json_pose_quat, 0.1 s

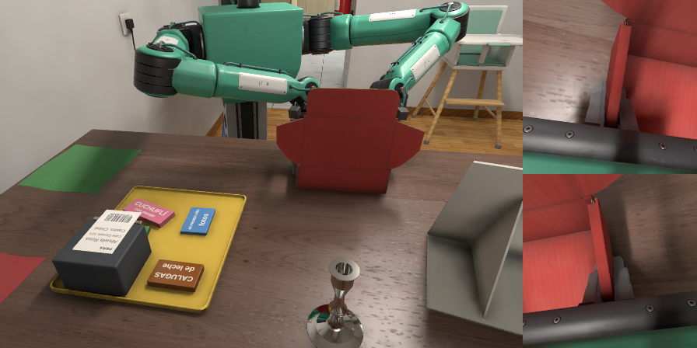R 534 25 21, 46 -18 -87, -37 -93 0, 9. L 610 226 24, 48 -19 -86, -36 -93 1, 11. Base. Camera 1264 -242 504, -82 18 -54, 23 97 -2
{"right": {"position": [0.534, 0.025, 0.021], "rotation": [0.048, 0.949, -0.183, 0.253], "gripper": 0.009}, "left": {"position": [0.610, 0.226, 0.024], "rotation": [0.053, 0.948, -0.176, 0.262], "gripper": 0.011}, "base": [0.000, 0.000, 0.000]}

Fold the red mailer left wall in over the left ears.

{"right": {"position": [0.536, 0.024, 0.013], "rotation": [0.053, 0.946, -0.184, 0.262], "gripper": 0.007}, "left": {"position": [0.609, 0.223, 0.021], "rotation": [0.058, 0.948, -0.174, 0.261], "gripper": 0.001}}
